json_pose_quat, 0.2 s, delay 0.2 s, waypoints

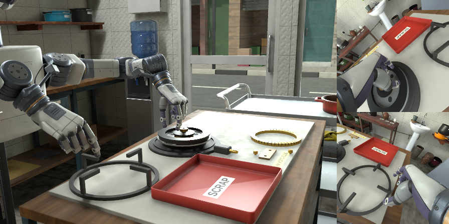R 442 -76 134, -1 37 -93, 100 0 -1, 55, tips 15 -1 125, 15 94 125, 7 44 74, -10 40 66, -21 39 60. L 490 304 101, -2 -11 -99, -96 26 -1, 26, tips 15 -19 125, 15 -75 126, 7 -44 75, -10 -41 66, -21 -39 59. Base. Camera 996 -660 406, -46 86 -23, 89 46 -3
{"right": {"position": [0.442, -0.076, 0.134], "rotation": [0.137, -0.694, -0.694, -0.133], "gripper": 0.055, "thumb": [0.015, -0.001, 0.125], "index": [0.015, 0.094, 0.125], "middle": [0.007, 0.044, 0.074], "ring": [-0.010, 0.040, 0.066], "little": [-0.021, 0.039, 0.060]}, "left": {"position": [0.490, 0.304, 0.101], "rotation": [0.043, 0.606, -0.793, 0.039], "gripper": 0.026, "thumb": [0.015, -0.019, 0.125], "index": [0.015, -0.075, 0.126], "middle": [0.007, -0.044, 0.075], "ring": [-0.010, -0.041, 0.066], "little": [-0.021, -0.039, 0.059]}, "base": [0.000, 0.000, 0.000]}

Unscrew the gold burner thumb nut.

{"right": {"position": [0.442, -0.076, 0.133], "gripper": 0.054, "index": [0.015, 0.094, 0.126], "ring": [-0.010, 0.040, 0.065]}, "left": {"position": [0.503, 0.374, 0.101], "rotation": [0.000, 0.577, -0.817, 0.001], "ring": [-0.010, -0.041, 0.065], "little": [-0.021, -0.039, 0.058]}}
